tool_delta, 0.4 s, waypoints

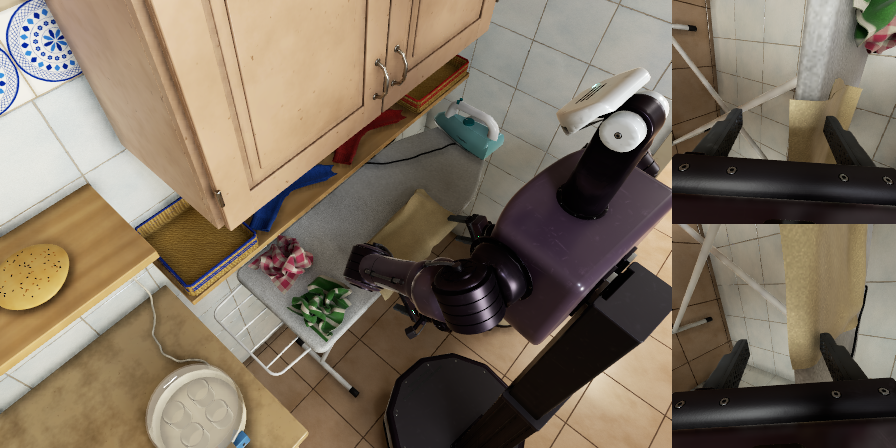R 377 1280 897, -62 55 57, -40 -84 37, 75. L 150 1281 651, -62 54 57, -40 -84 37, 87. Base. Camera 2140, -1 81 58, 100 2 0

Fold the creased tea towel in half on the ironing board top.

R499515500499500500468 L500516499500500500456 B500500500
